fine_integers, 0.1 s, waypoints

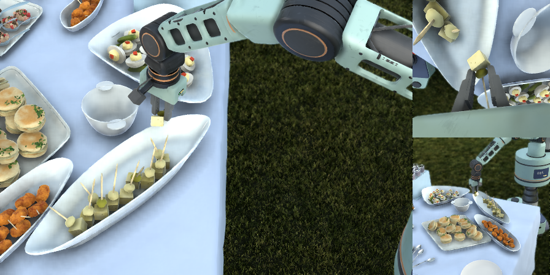R 314 -651 836, 0 -9 -100, 36 -93 9, 21. Camera 913 254 1866, -44 -55 -71, -79 61 2
31440,-65087,83603,29991,5671,-207,2100

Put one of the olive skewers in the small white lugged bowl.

33445,-71642,84865,27675,6827,-969,2027
